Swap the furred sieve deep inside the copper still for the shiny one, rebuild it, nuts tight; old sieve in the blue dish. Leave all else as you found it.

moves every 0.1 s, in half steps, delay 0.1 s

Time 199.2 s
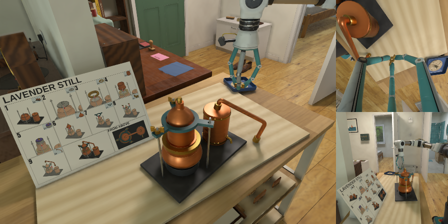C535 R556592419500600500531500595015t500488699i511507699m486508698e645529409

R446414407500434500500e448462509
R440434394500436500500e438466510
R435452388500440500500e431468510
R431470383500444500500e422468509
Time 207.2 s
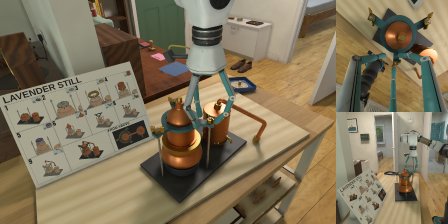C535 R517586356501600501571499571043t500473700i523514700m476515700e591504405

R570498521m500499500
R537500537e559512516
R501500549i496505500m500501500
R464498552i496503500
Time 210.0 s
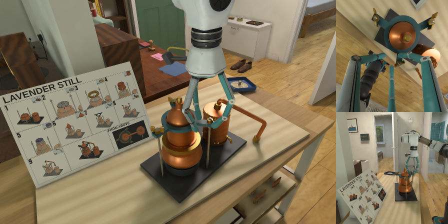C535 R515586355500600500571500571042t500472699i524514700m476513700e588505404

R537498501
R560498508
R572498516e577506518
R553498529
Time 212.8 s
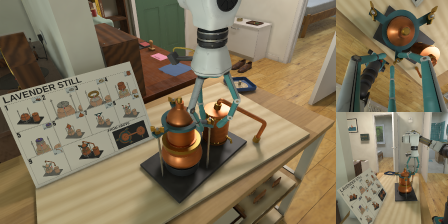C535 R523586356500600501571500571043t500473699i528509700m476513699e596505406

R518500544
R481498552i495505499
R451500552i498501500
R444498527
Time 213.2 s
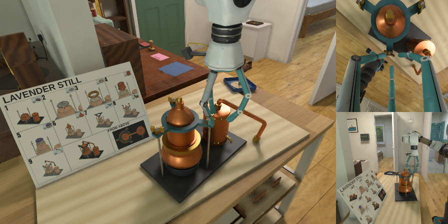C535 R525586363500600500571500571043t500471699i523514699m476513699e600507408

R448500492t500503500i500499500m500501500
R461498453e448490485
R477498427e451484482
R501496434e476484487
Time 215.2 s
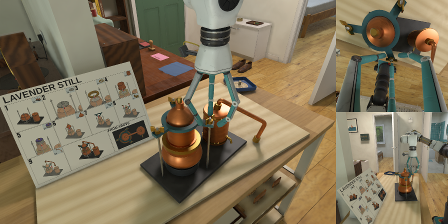C535 R521587360500600500594500535039t500475699i523513699m478512700e596504406

Rt500512500i490494500m511494500
Rt500503499i497498499m504498499
Rt500508497i491495497m509495496
Rt500512496i487492495m514492494
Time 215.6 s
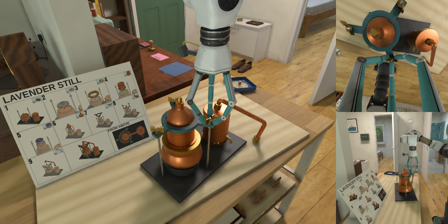C535 R521587360500600500594500535017t500484699i513507699m488507699e596504406

Rt500510497i490494497m512493496
R500498496500506500500
R500498496500544500500
R500498496502590499500e507476491
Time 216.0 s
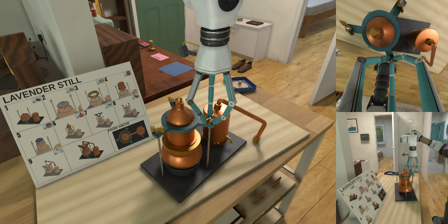C535 R521587360500600500594500533011t500487698i509505698m490507699e596504406

R500498496502624499500m510493496
R499498498502638499500i490498497m508492496e508460480
R499498498500642500500
R499498498500644500500
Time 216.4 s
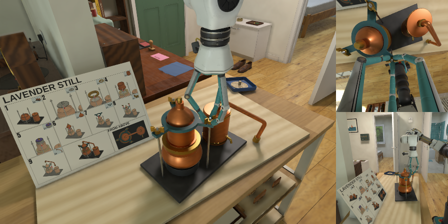C535 R521587360501600500595499467011t500487698i511504698m491508699e596497403

R499498498500644500500i489499496m508489496e509460478
R499498498500636500500
R499496498500598500500i488503497m508486496
Rt500505499i487505497m508486495
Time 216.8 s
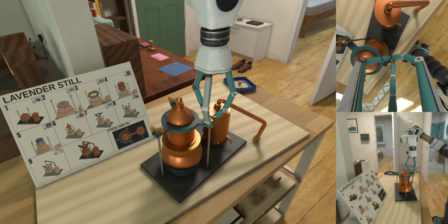C535 R521587360500600499536499407011t500489698i511501697m491509699e597491399

Rt500506498i486506496m509484494
R499498496502504499500t500507498i484507496m511483493
Rt500508497i482507495m513481492
Ri481507495
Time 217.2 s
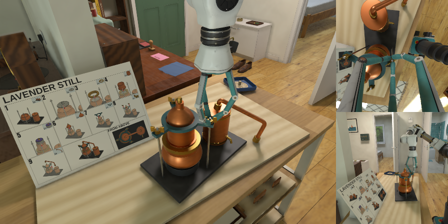C535 R521587361500600499529499404010t500490698i510500697m490509699e597490398

Rm512481492
Rt500504499i492501498m506490497
Rt500499500i501500500m501500500
R499496496i501501500m499501500
Rt500499500i501502500m498501500
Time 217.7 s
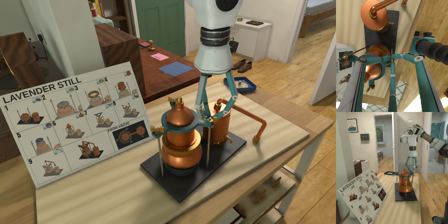C535 R521587360501600500529499404013t500488698i512499697m490510699e597490398

R501484497t500498500i501503500m498500500
R504464499501502502500t500497500i502503500m498501500
R524452513498506507500t500491501i508509502m492503500
R558456536497512514500t500486501i514515502m487505500
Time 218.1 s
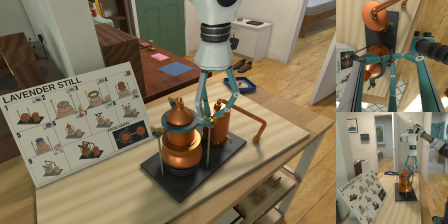C535 R521583361499600500528500404021t500484698i515503697m486512699e600489398

R592470560495518521500t500488501i511511502m489503500
R612484574493522528500t500493501i505506501e711568524
R617494574494524530500e718602518
R614500573496526529500e713632507
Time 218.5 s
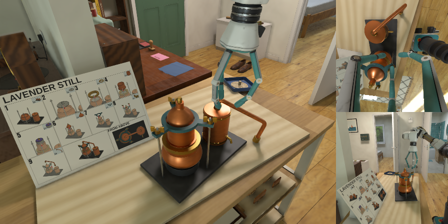C535 R537579372485599497517500401046t500471700i526515699m475515699e632498402

R612512572498526529500t500499500e707656488
R610526572498528530500e703676461
R601550561499528532500e686690438
R586574549502530533500
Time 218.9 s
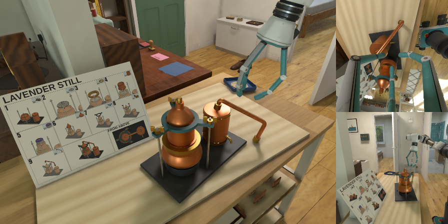C535 R554583385466594499501499400046t500470700i525515699m475515699e666526397

R564586534502526529500
R537580518504520522500
R517558506503514514500
R504532499
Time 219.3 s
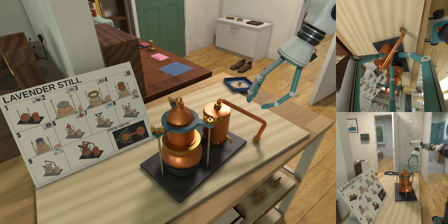C535 R562596390452588505488500401046t500470700i525515699m475515699e683550385

hold
hold
hold
R493510492504502499500
R485522488508506499500
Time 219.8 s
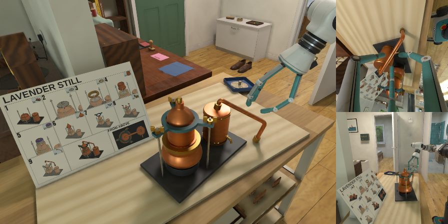C535 R562598390452587506487500401046t500470700i525515699m475515699e683551384

R479532489510506498500
R478532493
R480530499
R481528501
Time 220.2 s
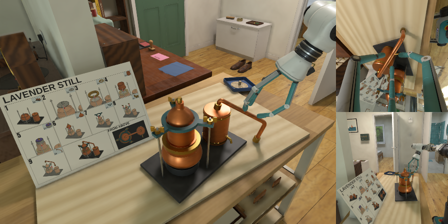C535 R559604389453587512484505401046t500470700i525515699m475515699e681547387

R487520500
hold
hold
hold
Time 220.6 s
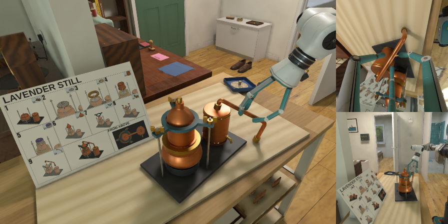C535 R557606390453587512484505401046t500470700i525515699m475515699e679546389

Rt500503500i498499500m502499500
Rt500509500i493496500m507496500
Rt500513500i490494500m510494500
Rt500513500i490494500m510494500
Rt500506500i491495500m509495500
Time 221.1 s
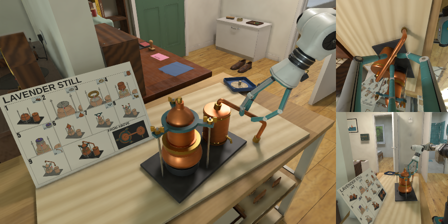C535 R557606390453587512484505401026t500482700i517510699m483510700e679546388

Rt500501500i496498500m504497500
Rt500503499i499499499m501499499
Rt500511497i494495497m506495497
Rt500517494i486490494m514490494
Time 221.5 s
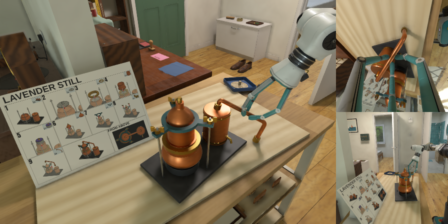C535 R557606390453587512484505401018t500484700i513508699m488508699e679546388

Rt500519493i481487492m519487492
Ri486487493m515487493
Ri492487495m509486494
Ri493486495
Ri494486495m508485494
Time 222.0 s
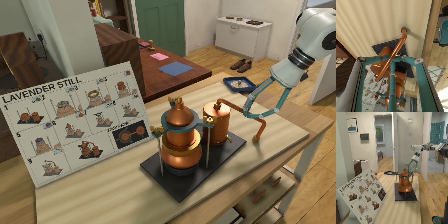C535 R557606390453587512484505401009t500486699i505507697m495507697e679546389

hold
Ri494486495m506485495
hold
R498490501496498495500i488490494m513490494
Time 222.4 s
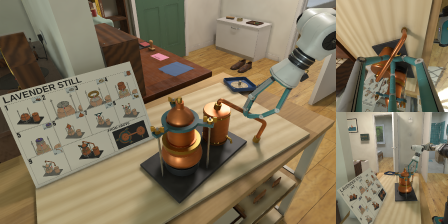C535 R557606390453587512484505401008t500485700i505506697m494506697e679546389

R498474505490494484500
R496458508488492479500
R496450506491494480500i488488494m512488494
R496444501495498487500
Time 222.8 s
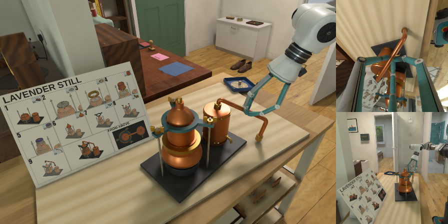C535 R557603391460591506487501401008t500486699i505507697m495507697e674539393

R499438498499500492500
R495426498500496496500
R487412500501488497500
R472400504500472496500
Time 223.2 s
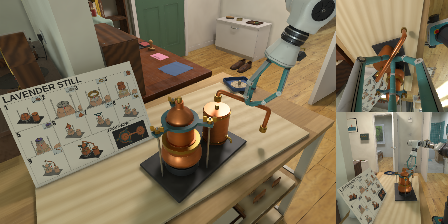C535 R557593391464593504488500401008t500486699i505507697m495507697e670533396

R453392507500452494500
R434394505502434493500
R416404499502426493500
R408426487502428495500
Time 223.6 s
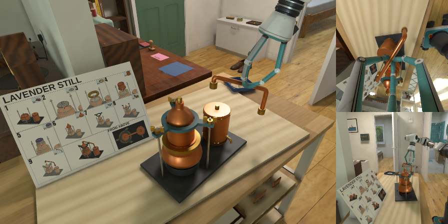C535 R550576392468595495516500401008t500486699i505507697m495507697e657521401

R402450477501438497500
R399472469500446500500
R399486463501454502500e393466522
R405494463501458502500e402472517
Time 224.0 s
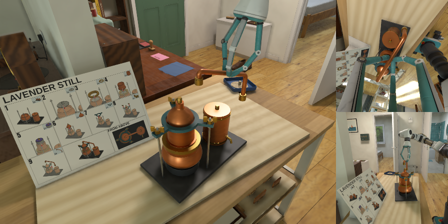C535 R534568388474595484550500414008t500486699i505507697m495507697e637512407

R419498466501466502500
R442498475501474502500
R468498484
hold
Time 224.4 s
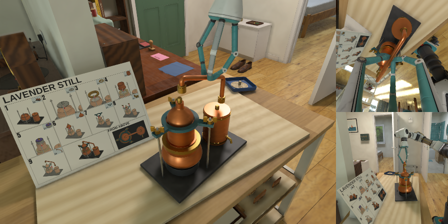C535 R521568383477595480566500425008t500486699i505507697m495507697e625509408

R499496496
hold
hold
R499506498502502499500
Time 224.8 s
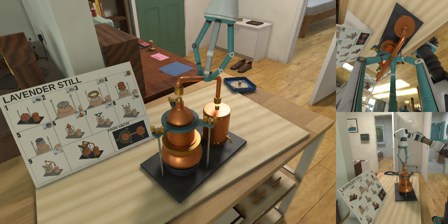C535 R520568382477595479567500426008t500486699i505507697m495507697e625509408

R501514497504502499500
R501522497
R500522496
R500524496
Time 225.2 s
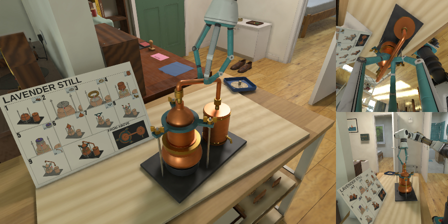C535 R520572383477595481566501425008t500486699i505507697m495507697e624510409

R500522496
R499516498
hold
hold
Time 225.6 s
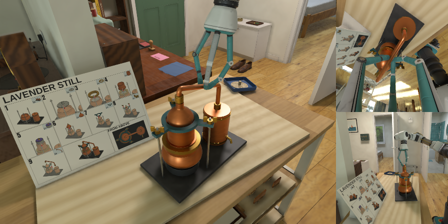C535 R520574383477595481566501425008t500486699i505507697m495507697e625511409

hold
R500498496t500517494i489489494m511489494
Rt500502498i502497499m498497499
R500496496t500475501i528512503m472512503
R501490497t500459501i546522503m454522503
R505474502t500459500i542523502m458523502
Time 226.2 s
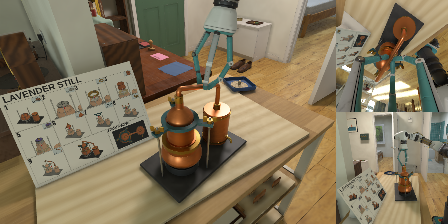C535 R520574383477595481566501425041t500470700i521513699m479513699e625511409

R510454505501500497500i522513499m478513499
R513428501504500494500t500493499i507504499m493504499e501468487
R519412493510500488500e492448479
R539412473516500481500
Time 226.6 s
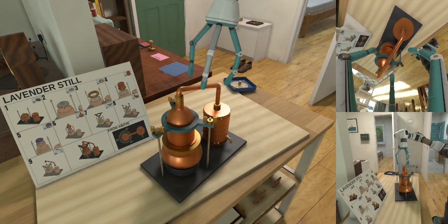C535 R522567384479596482566501425110t500439699i553531699m447531700e625506407

R564424453521500475500
R588448438523500475500
R597472434521500475500
R587490442516500479500e527474480
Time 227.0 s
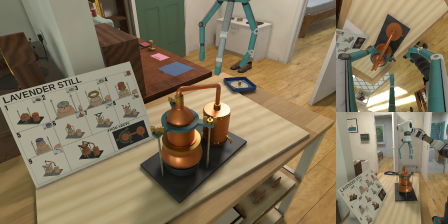C535 R534555377491599493566501425110t500439699i553531699m447531700e626497402

R569496455511500483500e524482485
R541498472
hold
R504498494501500497500
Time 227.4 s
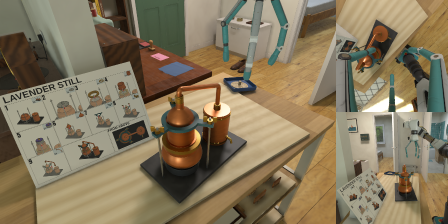C535 R545555371499600500566500425110t500439699i553531699m447531700e628494400

hold
hold
hold
hold
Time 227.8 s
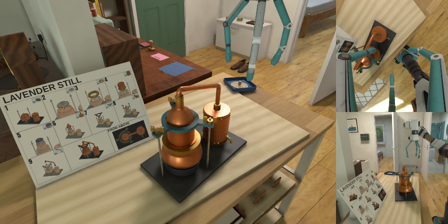C535 R545555371500600500566500425110t500439699i553531699m447531700e628494400

hold
hold
hold
hold
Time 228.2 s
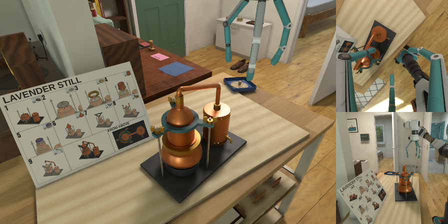C535 R545555371500600500566500425110t500439699i553531699m447531700e628494400

hold
hold
hold
hold
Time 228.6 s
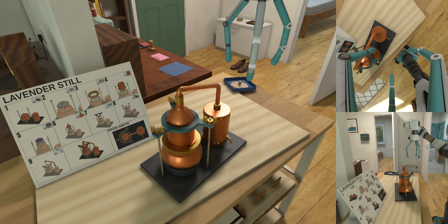C535 R545555371500600500566500425110t500439699i553531699m447531700e628494400

done
